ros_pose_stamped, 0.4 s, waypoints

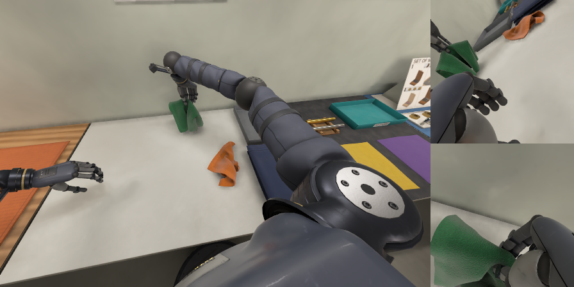R 720 -279 164, -13 12 -98, 67 -72 -18, 4, tips 14 42 122, 19 61 126, 3 61 125, -13 55 122, -27 56 109. L 559 196 87, -2 -30 -95, 7 95 -31, 50, tips 15 -14 125, 21 -79 126, 4 -80 126, -12 -80 122, -28 -82 110. Base. Head -34 49. Camera 115 -45 574, 54 -37 -75, -56 -83 0
right_pose: {position: {x: 0.7195, y: -0.2793, z: 0.1636}, orientation: {x: -0.926, y: -0.367, z: 0.040, w: 0.081}}
right_gripper: {position: 0.0035}
right_thumb: {thumb_x: 0.0140, thumb_y: 0.0422, thumb_z: 0.1224}
right_index: {index_x: 0.0189, index_y: 0.0609, index_z: 0.1258}
right_middle: {middle_x: 0.0031, middle_y: 0.0606, middle_z: 0.1254}
right_ring: {ring_x: -0.0128, ring_y: 0.0548, ring_z: 0.1222}
right_little: {little_x: -0.0272, little_y: 0.0557, little_z: 0.1092}
left_pose: {position: {x: 0.5585, y: 0.1957, z: 0.0870}, orientation: {x: -0.038, y: -0.987, z: 0.155, w: 0.004}}
left_gripper: {position: 0.0502}
left_thumb: {thumb_x: 0.0149, thumb_y: -0.0143, thumb_z: 0.1247}
left_index: {index_x: 0.0208, index_y: -0.0793, index_z: 0.1255}
left_middle: {middle_x: 0.0039, middle_y: -0.0796, middle_z: 0.1256}
left_ring: {ring_x: -0.0124, ring_y: -0.0802, ring_z: 0.1215}
left_little: {little_x: -0.0276, little_y: -0.0817, little_z: 0.1096}
base: {forward: 0.0000, left: 0.0000, turn_left: 0.000}
head: {pan: -0.600, tilt: 0.851}

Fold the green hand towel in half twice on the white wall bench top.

right_pose: {position: {x: 0.6946, y: -0.2411, z: 0.1492}, orientation: {x: -0.932, y: -0.358, z: 0.026, w: 0.048}}
right_gripper: {position: 0.0000}
right_thumb: {thumb_x: 0.0198, thumb_y: 0.0715, thumb_z: 0.1064}
right_index: {index_x: 0.0196, index_y: 0.0390, index_z: 0.1170}
right_middle: {middle_x: 0.0042, middle_y: 0.0494, middle_z: 0.1204}
right_ring: {ring_x: -0.0124, ring_y: 0.0543, ring_z: 0.1216}
left_pose: {position: {x: 0.5583, y: 0.1959, z: 0.0873}, orientation: {x: -0.038, y: -0.987, z: 0.155, w: 0.004}}
left_gripper: {position: 0.0497}
left_thumb: {thumb_x: 0.0148, thumb_y: -0.0146, thumb_z: 0.1247}
left_index: {index_x: 0.0208, index_y: -0.0791, index_z: 0.1255}
left_middle: {middle_x: 0.0038, middle_y: -0.0795, middle_z: 0.1256}
left_ring: {ring_x: -0.0124, ring_y: -0.0800, ring_z: 0.1215}
head: {pan: -0.597, tilt: 0.852}
